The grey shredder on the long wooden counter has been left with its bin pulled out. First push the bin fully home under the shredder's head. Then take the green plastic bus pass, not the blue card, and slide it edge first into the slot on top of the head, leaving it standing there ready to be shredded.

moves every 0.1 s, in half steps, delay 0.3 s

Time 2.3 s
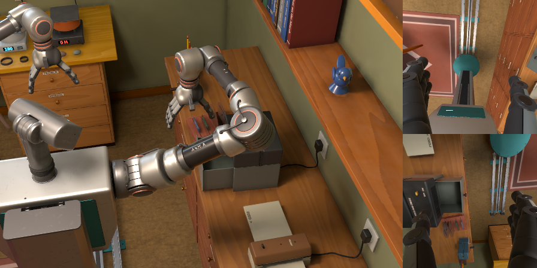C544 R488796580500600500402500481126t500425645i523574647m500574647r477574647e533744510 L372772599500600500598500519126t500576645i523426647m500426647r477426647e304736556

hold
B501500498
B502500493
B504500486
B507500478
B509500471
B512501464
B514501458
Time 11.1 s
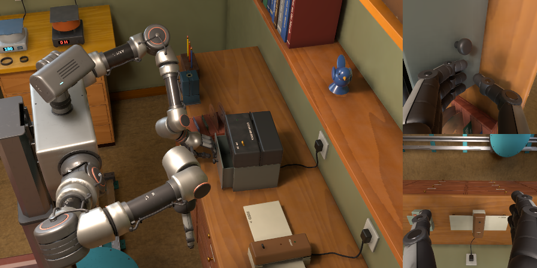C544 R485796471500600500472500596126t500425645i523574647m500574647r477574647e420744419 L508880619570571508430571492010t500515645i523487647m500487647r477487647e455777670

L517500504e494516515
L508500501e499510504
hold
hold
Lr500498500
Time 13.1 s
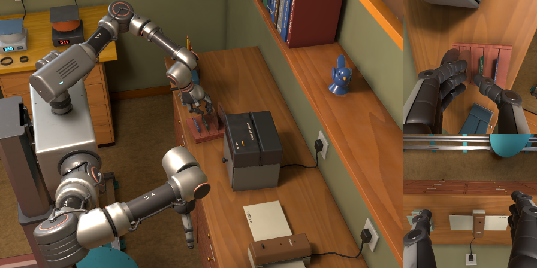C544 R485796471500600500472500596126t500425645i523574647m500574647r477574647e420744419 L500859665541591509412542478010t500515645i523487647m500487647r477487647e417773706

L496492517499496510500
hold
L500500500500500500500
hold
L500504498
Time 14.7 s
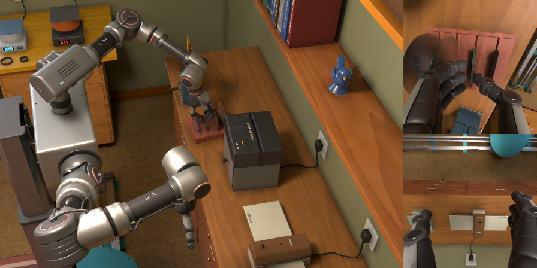C544 R485796471500600500472500596126t500425645i523574647m500574647r477574647e420744419 L501876671523597508408524469010t500515645i523487647m500487647r477487647e423781704

hold
hold
hold
Lt500496500i500505500m500505500r500506499
hold
Lt500496500i500505500m500505500r500506500
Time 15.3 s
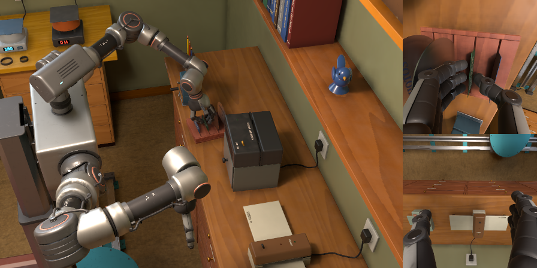C544 R485796471500600500472500596126t500425645i523574647m500574647r477574647e420744419 L501880671523597508408524469010t500515645i523487647m500487647r477487647e425783703

Lt500496500i500505500m500505500r500505500
Lt500496500i500505500m500505500r500504500
Lt500496500
L498492500t500499499i500501499m500501499r500501499
L498478500t500496497i500502498m500502498r500503498
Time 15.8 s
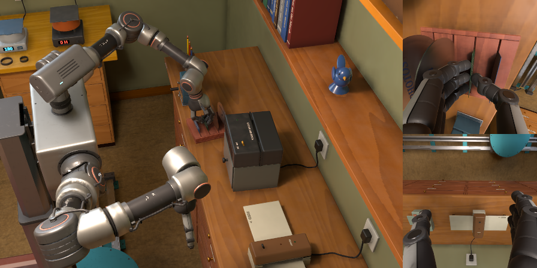C544 R485796471500600500472500596126t500425645i523574647m500574647r477574647e420744419 L501880671523597508408524469000t500510645i523493647m500493647r477493647e425783703

L499460496t500493496i500504498m500504498r500505498
L503446493t500492496i500504498m500504498
L508432487t500493497r500504499
L515414480500502500500
L520404473500504500500e506454487
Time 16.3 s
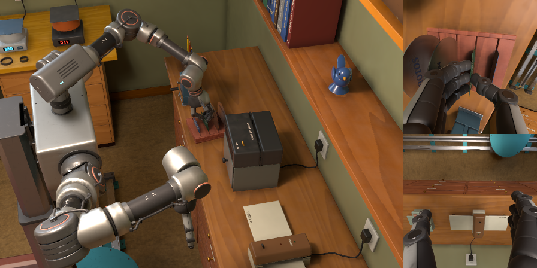C544 R485796471500600500472500596126t500425645i523574647m500574647r477574647e420744419 L501874671523597508408524469000t500509644i523494646m500494646r477495646e423781704

L522402472500506500500e508454485
L522402472e510456482
L524402472500504500500
L527404466500506500500
L532410459500506502500
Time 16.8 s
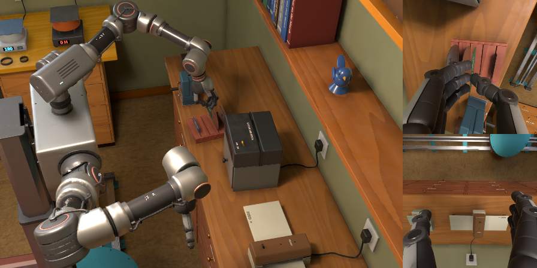C544 R485796471500600500472500596126t500425645i523574647m500574647r477574647e420744419 L505849664523597507407524472000t500509644i523495646m500495646r477495647e423771702

L541420447500506500500
L549436438500506500500
L556452429500506500500e555474437
L561468424500506500500
L565482420502506500500
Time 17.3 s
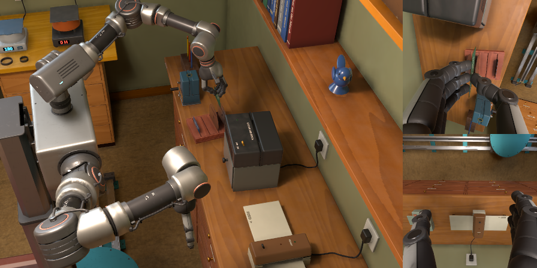C544 R485796471500600500472500596126t500425645i523574647m500574647r477574647e420744419 L514825653524597505406524477000t500509644i523495646m500495646r477495647e429761694

L567496417502508498500
L567502417500508498500
L565504420500506498500
L563506422500506498500
L560510424500506498500
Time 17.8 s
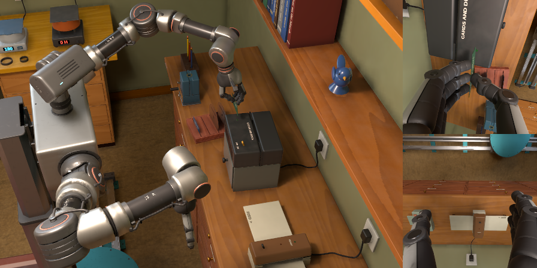C544 R485796471500600500472500596126t500425645i523574647m500574647r477574647e420744419 L531819631524597505404524483000t500509644i523495646m500495646r477495647e446758675

L547514438500504498500
L533518461
L517516481500502498500
L505508495
L500502500
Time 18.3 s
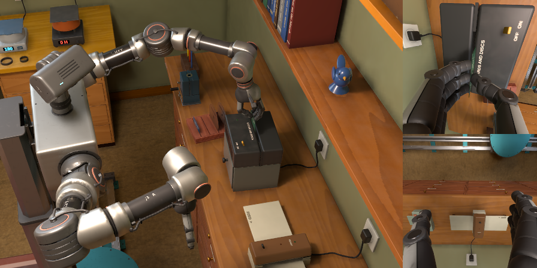C544 R485796470500600500472500596126t500425645i523574647m500574647r477574647e420744419 L546822612523597503404524487000t500509644i523495646m500495646r477495647e459765652

hold
hold
L503504504
L503508508
L501512510500498500500
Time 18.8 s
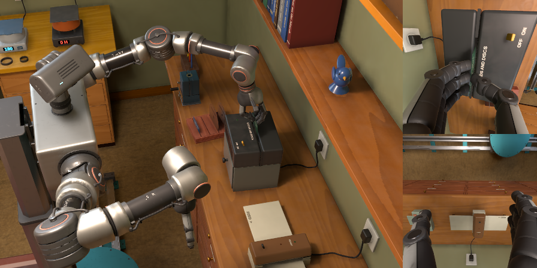C544 R485796471500600500472500596126t500425645i523574647m500574647r477574647e420744419 L548823610524597503404524488000t500509644i523495646m500495646r477495647e461767649

L501512508
L503516504500500502500
L504522501499500504500
L504526499499500506500
L504526501499500506500
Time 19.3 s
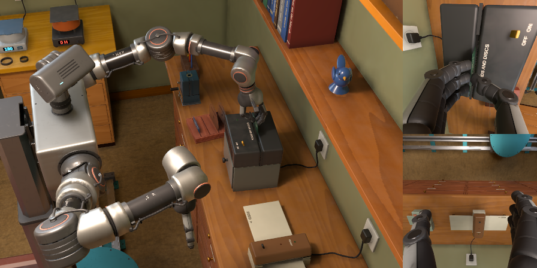C544 R485796471500600500472500596126t500425645i523574647m500574647r477574647e420744419 L548826612524597503404524487000t500509644i523495646m500495646r477495647e461768650

L504528501499500506500
L502528502499500506500i500502499m500503499r500504497
L502526500499500506500
L504520499501500506500
L502512500501500504500
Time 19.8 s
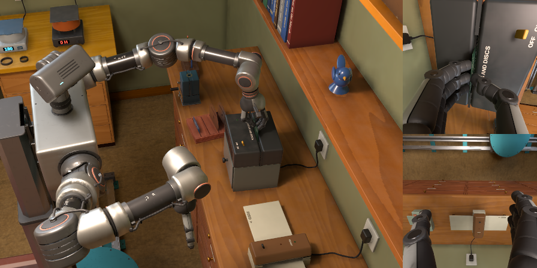C544 R485796471500600500472500596126t500425645i523574647m500574647r477574647e420744419 L549833612518598502403518487000t500509644i523495646m500495646r477495646e463773647

hold
hold
hold
hold
Lt500495498i500503499m500502499r500502500
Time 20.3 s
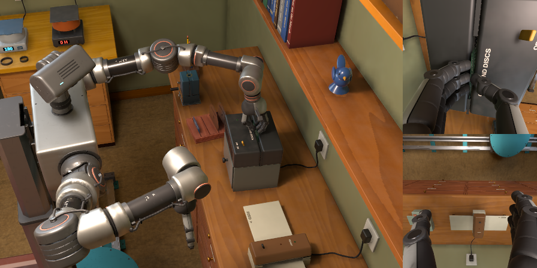C544 R485796470500600500472500596126t500425645i523574647m500574647r477574647e420744419 L550837612515599502402515487000t500509644i523494646m500495646r477495645e464777644

Lt500498500i500501500m500501500r500501500
Lt500501500i500499500m500499500r500499500
Lt500501500i500498500m500499500
Lt500502500i500498500m500498500r500498500
Lt500503500i500497500m500497500r500497500
Lt500506500i500493500m500493500r500493500
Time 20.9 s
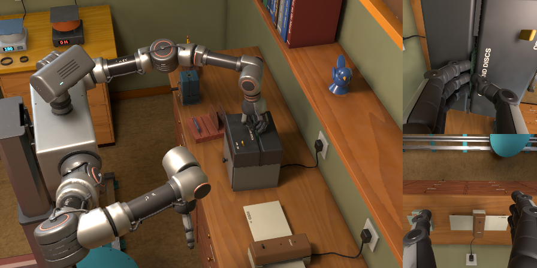C544 R485796471500600500472500596126t500425645i523574647m500574647r477574647e420744419 L550837612515599502402515487000t500510645i523493647m500494647r477494646e464777644

Lt500512500i500488500m500487500r500487500
Lt500514500i500487500m500487500r500486501
Lt500514500i500491500m500490500
Lt500512500
Lt500510501
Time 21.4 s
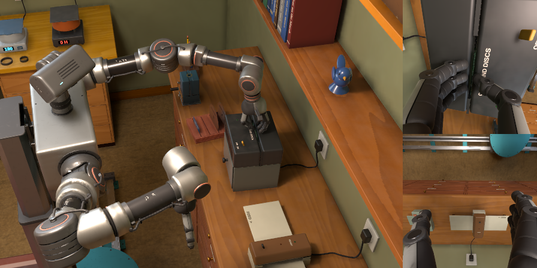C544 R485796471500600500472500596126t500425645i523574647m500574647r477574647e420744419 L550836612515599502402515487010t500515644i523486647m500487647r477488646e464777644

L500500500t500508501
L498488500499500496500
L494474499501500492500t500504501
L477456497502500490500t500497501e479446537
L463446495502500488500t500494500
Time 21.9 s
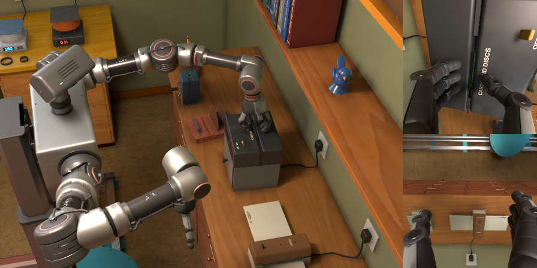C544 R485796471500600500472500596126t500425645i523574647m500574647r477574647e420744419 L550836612515599502402515487033t500528644i523477647m500477647r477478647e464777644

L446446492501500490500t500494500
L434452490499500494500
L432456490499500496500t500497500
L438462491501500496500
L454470493
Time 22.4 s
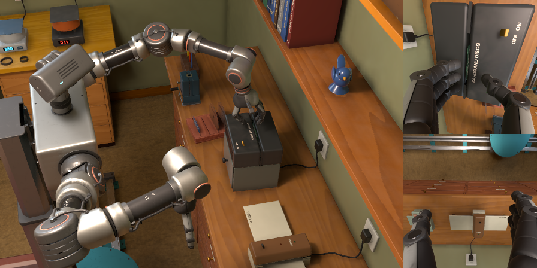C544 R485796471500600500472500596126t500425645i523574647m500574647r477574647e420744419 L542825611524597503404525487033t500527645i523477647m500477647r477478647e458763654

L471480494500500498500
L486490498
L496498501
hold
hold
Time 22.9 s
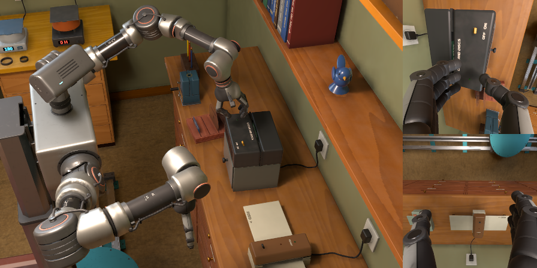C544 R485796471500600500472500596126t500425645i523574647m500574647r477574647e420744419 L528816609529596504405529487030t500525645i523477647m500477647r477478647e450753663

hold
hold
hold
hold
hold
hold
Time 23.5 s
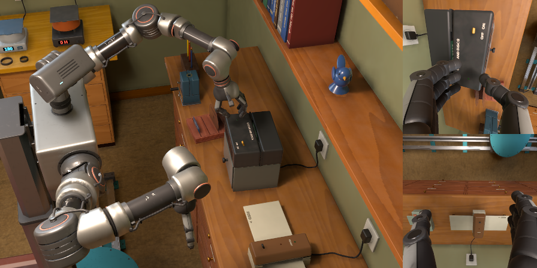C544 R485796471500600500472500596126t500425645i523574647m500574647r477574647e420744419 L527815609529596504405529487030t500525645i523477647m500477647r477478647e450753664

hold
hold
hold
hold
hold
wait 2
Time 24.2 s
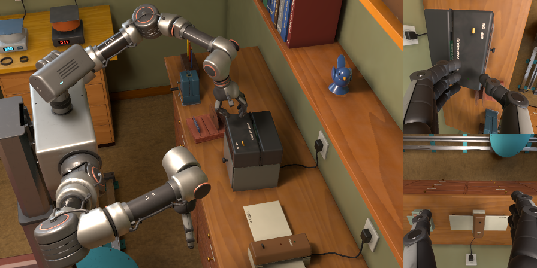C544 R485796471500600500472500596126t500425645i523574647m500574647r477574647e420744419 L527815609529596504405529487030t500525645i523477647m500477647r477478647e450753664

hold
hold
hold
hold
hold
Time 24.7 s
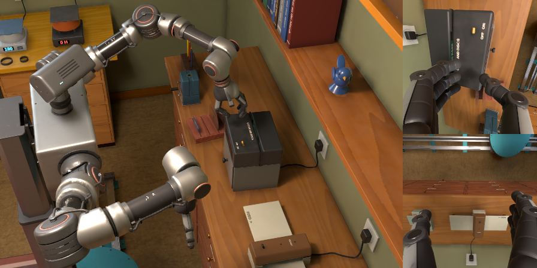C544 R485796471500600500472500596126t500425645i523574647m500574647r477574647e420744419 L527815609529596504405529487030t500525645i523477647m500477647r477478647e450753664

done
